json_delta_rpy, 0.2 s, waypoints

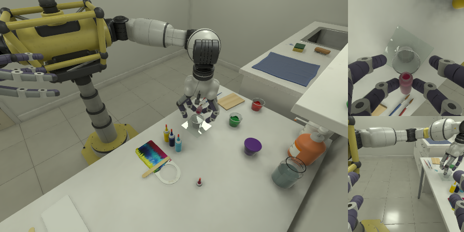R 482 -113 349, -13 94 -31, 99 14 2, 202, tips 29 -117 235, 29 116 235, -29 116 235, -29 -116 235. L 775 442 85, -8 7 -99, -75 -66 1, 91, tips 29 62 234, 29 -55 236, -29 -25 236, -29 26 236. Camera 1242 10 673, -61 37 -70, 53 85 -1

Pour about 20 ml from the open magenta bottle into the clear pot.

{"right": {"position": {"x": 0.0, "y": -0.6, "z": -0.1}, "rotation": {"roll": 0.1, "pitch": 0.0, "yaw": -0.1}}, "left": {"position": {"x": -0.9, "y": -0.1, "z": -3.9}, "rotation": {"roll": 7.3, "pitch": 5.8, "yaw": 0.4}, "index": {"index_x": 0.0, "index_y": 0.4, "index_z": 0.1}, "middle": {"middle_x": 0.0, "middle_y": 3.4, "middle_z": -1.2}, "ring": {"ring_x": 0.0, "ring_y": -4.7, "ring_z": -1.3}}}
